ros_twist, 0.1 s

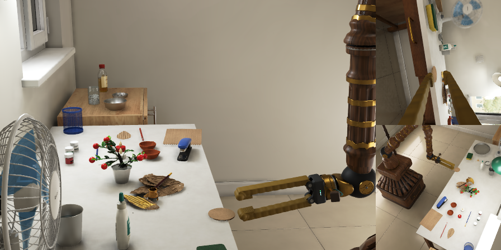R 812 249 31, 98 1 -18, 18 0 98, 36. Camera 1063 1438 598, -8 -96 -28, -100 8 0

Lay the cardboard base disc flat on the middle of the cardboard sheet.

twist: {linear: {x: -0.005, y: -0.001, z: -0.059}, angular: {x: -0.03, y: -0.04, z: 0.01}}
gripper: {position: 0.036}
